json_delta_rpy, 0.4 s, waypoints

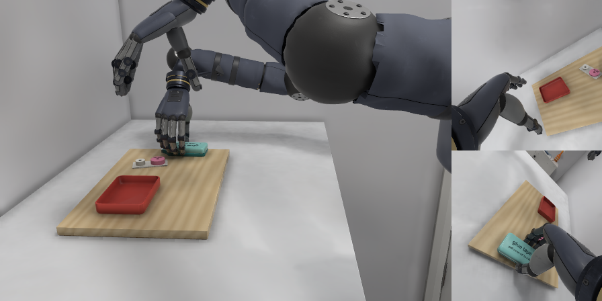R 609 -366 41, 0 -1 -100, 14 99 -1, 48, tips 15 12 125, 21 74 126, 4 75 126, -13 73 122, -28 73 109. L 606 -76 244, 0 0 -100, -100 0 0, 96, tips 15 12 123, 21 -106 124, 4 -106 125, -13 -107 122, -28 -104 102. Base. Camera 501 610 372, 0 -94 -34, -100 1 -3

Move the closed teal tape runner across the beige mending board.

{"right": {"position": {"x": 0.3, "y": -0.5, "z": 6.8}, "rotation": {"roll": 0.4, "pitch": -0.2, "yaw": -0.2}, "grip": 0.31, "thumb": {"thumb_x": 2.7, "thumb_y": 37.1, "thumb_z": -9.6}, "index": {"index_x": -0.9, "index_y": -16.4, "index_z": -4.6}, "middle": {"middle_x": -0.1, "middle_y": -9.7, "middle_z": -3.7}, "ring": {"ring_x": 0.0, "ring_y": -2.4, "ring_z": -1.0}, "little": {"little_x": 0.0, "little_y": -1.2, "little_z": -0.1}}, "left": {"position": {"x": -0.1, "y": 0.1, "z": 0.1}}, "base": {"forward": 0.1, "left": 0.0, "turn_left": 0.0}}
